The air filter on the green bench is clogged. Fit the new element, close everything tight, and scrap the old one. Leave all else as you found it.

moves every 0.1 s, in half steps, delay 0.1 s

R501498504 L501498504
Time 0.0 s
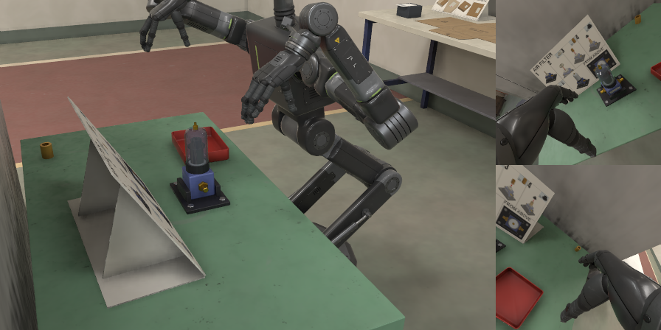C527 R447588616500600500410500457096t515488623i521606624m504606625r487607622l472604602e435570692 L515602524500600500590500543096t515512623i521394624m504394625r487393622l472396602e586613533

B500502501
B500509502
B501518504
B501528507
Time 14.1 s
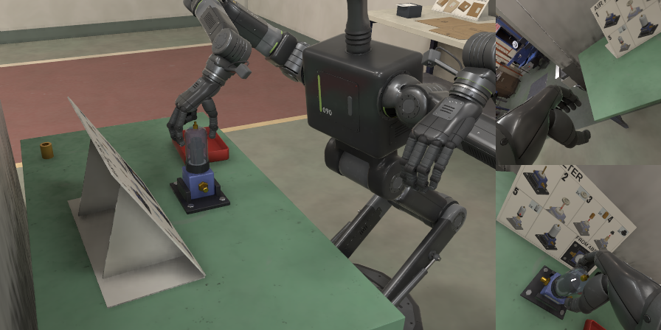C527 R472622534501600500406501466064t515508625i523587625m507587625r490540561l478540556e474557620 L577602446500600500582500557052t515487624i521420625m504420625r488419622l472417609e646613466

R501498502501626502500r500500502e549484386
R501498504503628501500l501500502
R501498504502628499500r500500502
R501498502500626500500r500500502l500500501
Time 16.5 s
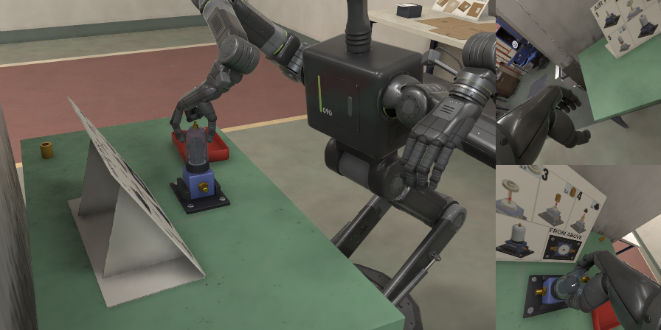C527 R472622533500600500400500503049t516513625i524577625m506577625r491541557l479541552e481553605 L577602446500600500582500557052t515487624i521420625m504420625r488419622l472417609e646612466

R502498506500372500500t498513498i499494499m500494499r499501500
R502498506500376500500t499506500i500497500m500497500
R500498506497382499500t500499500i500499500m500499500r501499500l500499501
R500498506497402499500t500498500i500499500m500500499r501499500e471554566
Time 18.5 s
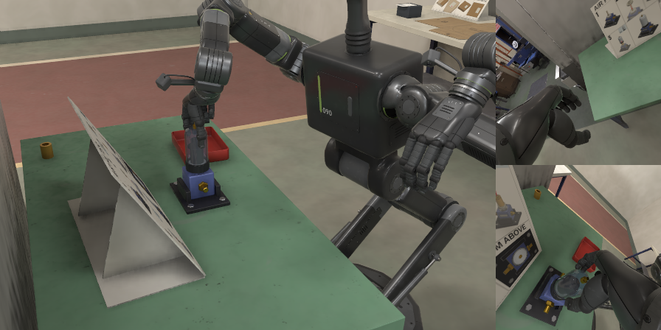C527 R472622534501600500473500596061t515509625i523584625m506585625r490540566l478539560e487559586 L577602446500600500582500557052t515487624i521420625m504420625r488419622l472417609e646612466

R501498502500582500500t500504500i500495500m500495500
R501496502500540500500t500499500i500495500m500495500e512502487
Rt500501500i500499500m500499500
Rt500511499i500496499m500496499r500500499l501500499
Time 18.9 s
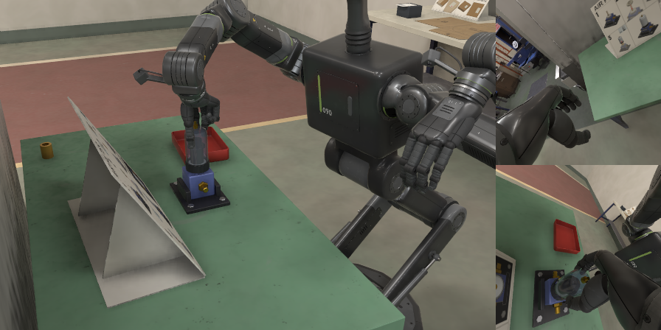C527 R472622534500600501520499598052t515511625i523578625m506579625r490540566l478539560e489561580 L577602446500600500582500557052t515487624i521420625m504420625r488419622l472417609e646612466

Rt501524496i499491498m500491497r500500497l501500497
R500500504500478500500t502533492i499484497m500485496e497500503
R500500506500436500500t502529494i499486498m500487497r500500497e485498518
R500498506500396500500t502526494r500500497l501500498
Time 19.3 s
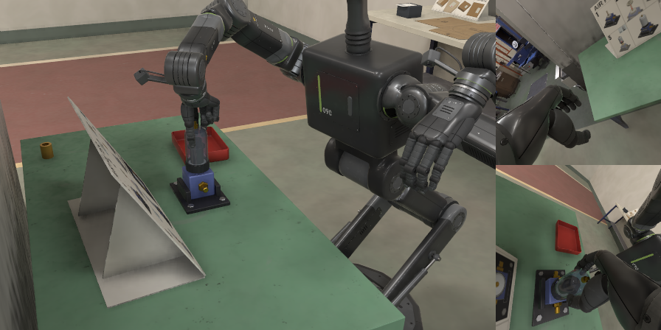C527 R472622533500600500512500599047t515515624i524577625m506577624r490540563l479539557e489561580 L577602446500600500582500557052t515487624i521420625m504420625r488419622l472417609e646612466

R501498504500376500500t502524495i499489498m500490498l501500498
R501498504500372500500t501520497i499491499m500492499r500500497l500500498
R501498504500372500500t500517497i499493499m500494499r500501497l500500498
R500498504500374500500t499514498i499494499m500495499l500500498
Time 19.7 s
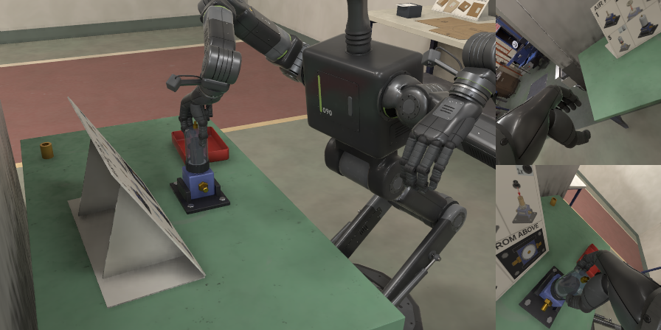C527 R472622534500600500438500579048t516514624i524577625m506577625r490540560l479539555e487556588 L577602446500600500582500557052t515487624i521420625m504420625r488419622l472417609e646612466

R500498504500372500500t498512498r500501498l500501498e473478587
R501498504500374500500t498511499i500495500m500496500r500501498l500501498
R501498504500374500500t498512499
R502498506500372500500t498513499r500501499l500501499e452524612
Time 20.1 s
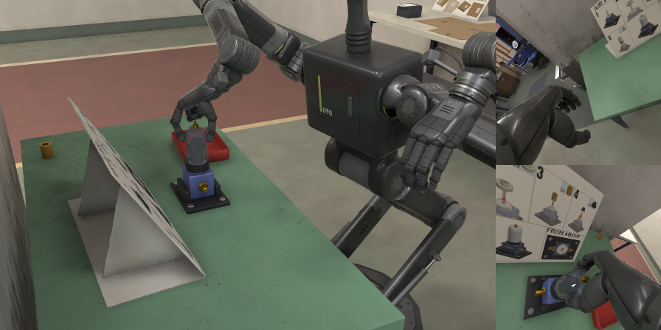C527 R472621533500600501400500508048t516514624i524577625m506577625r490541557l478540552e482552604 L577602446500600500582500557052t515487624i521420625m504420625r488419622l472417609e646612466

R502500506499372498500i499494499m500495499r499501499l500501499
R502500506499374498500t499506499i499496499m500497499r500501500
R502500506497382499500t500499500i500499500m500499500r500499500l500499500e459560592
R500500506498396501500t500498500i500499500m500499500
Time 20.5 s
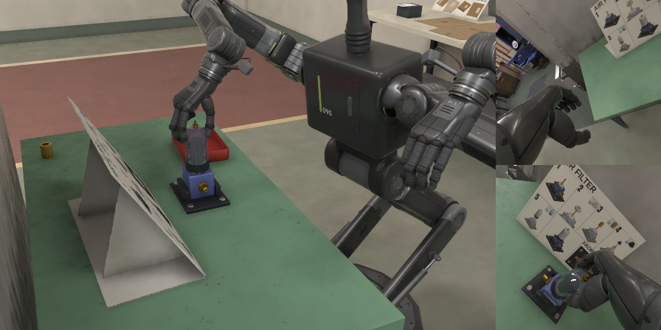C527 R472621533500600501427501432049t517515624i524579625m507578625r490542556l478541551e472559625 L577602446500600500582500557052t515487624i521420625m504420625r488419622l472417609e646612466

R501498504498430501500t499498500i500501500m500501500
R501500504500474500500t499497500m500501500
R505498502499530498500t500497500i500501500m500502500
R505500502499576498500t500495500i500505500m500507500r500500502l501500502
